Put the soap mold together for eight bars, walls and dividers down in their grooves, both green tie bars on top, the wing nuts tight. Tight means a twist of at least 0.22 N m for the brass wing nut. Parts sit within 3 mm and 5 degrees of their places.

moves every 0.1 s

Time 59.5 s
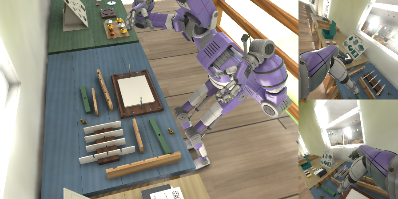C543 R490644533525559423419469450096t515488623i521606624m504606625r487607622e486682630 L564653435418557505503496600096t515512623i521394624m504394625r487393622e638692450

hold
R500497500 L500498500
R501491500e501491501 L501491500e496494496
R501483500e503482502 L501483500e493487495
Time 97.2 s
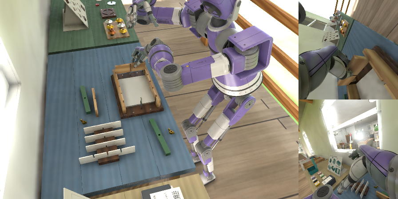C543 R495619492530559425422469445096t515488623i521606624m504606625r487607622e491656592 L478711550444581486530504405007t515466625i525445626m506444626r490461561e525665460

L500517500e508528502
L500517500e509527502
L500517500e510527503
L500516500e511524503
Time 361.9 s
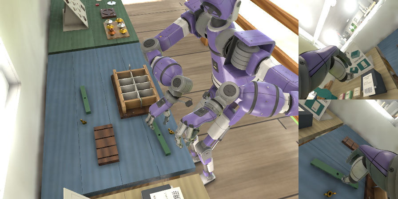C543 R511717440500600500406500466044t515517624i523577625m506576625r490540566e503668518 L532671379473584453578548540022t515472624i523435625m507434625r490460566e640647406

R503517497 L539507465500486504500
L538507467500487503500
L532510473500490503500e520506516
L521514483500493502500
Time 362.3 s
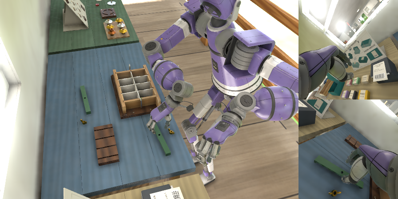C543 R512721439500600500406500465044t515517624i523577625m506576625r490540566e504671517 L548675366477583449567551553022t515472624i523435625m507434625r490460566e650648414

L509510492
L502503498
hold
L500500500
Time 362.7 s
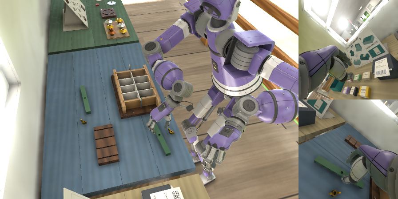C543 R512721439500600500406500465044t515517624i523577625m506576625r490540566e504671517 L551677364479582448565552555022t515472624i523435625m507434625r490460566e652649415

R500502500t500503500i500497500m500497500
R500508500t500505500i500495500m500495500
R499515500
R500518500501499500500t500504500i500495500m500495500
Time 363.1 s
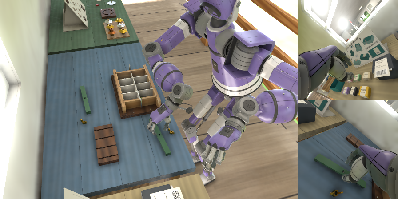C543 R512726439500600500406500465035t515522624i523572625m506572625r490540566e505673518 L551677363479583448565552555022t515472624i523435625m507434625r490460566e652649415

R500518500t500504500i500495500m500495500e507516503
R500517500500500500500i500495500m500495500
R500515501t500504500i500495500m500495500
R500509500t500504500i500495500m500495500
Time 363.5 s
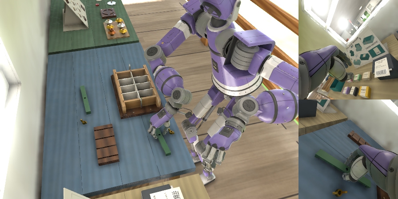C543 R512731439500600500406500465026t515525624i523566625m506566625r490540566e507678519 L551677363479583448565552555022t515472624i523435625m507434625r490460566e652649415

Rt500504500i500495500m500495500
R500500500t500504500i500495500m500495500
Rt500502499i500499499m500499499
Rt501508498i500497499m500497499r500500498
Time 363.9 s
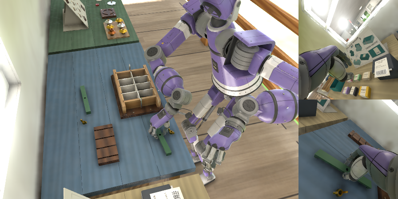C543 R512732440500600500406500465022t515526625i524563625m506563625r490540566e507678519 L550677363479583448565552555022t515472624i523435625m507434625r490460566e652649415

Rt501514496i499495498m500495497r500500497
Rt501515496i499494498r500500497
R500499500i499492498m500493497r500500497
R500494500r500500497
